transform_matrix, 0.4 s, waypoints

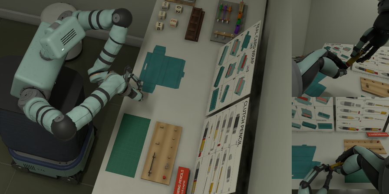R 537 -31 158, -8 64 -76, 84 -36 -40, 11, tips 13 27 105, 18 50 106, 3 51 105. L 528 4 120, 80 -47 -38, -60 -63 -49, 10, tips 11 -27 105, 16 -50 105, 4 -50 106. Base. Camera 791 -1051 1777, -11 52 -84, 97 24 2
right matrix: 0.529 0.844 -0.084 0.537 0.678 -0.361 0.640 -0.031 0.510 -0.396 -0.764 0.158; gripper: 0.011; thumb: 0.013 0.027 0.105; index: 0.018 0.050 0.106; middle: 0.003 0.051 0.105
left matrix: 0.006 -0.603 0.797 0.528 -0.616 -0.630 -0.472 0.004 0.787 -0.489 -0.376 0.120; gripper: 0.010; thumb: 0.011 -0.027 0.105; index: 0.016 -0.050 0.105; middle: 0.004 -0.050 0.106
base: 0.000 0.000 0.000

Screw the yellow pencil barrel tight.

right matrix: 0.529 0.844 -0.085 0.537 0.678 -0.361 0.640 -0.031 0.510 -0.396 -0.764 0.158; gripper: 0.009
left gripper: 0.000; thumb: 0.013 -0.054 0.094; index: 0.016 -0.035 0.099; middle: 0.004 -0.039 0.100
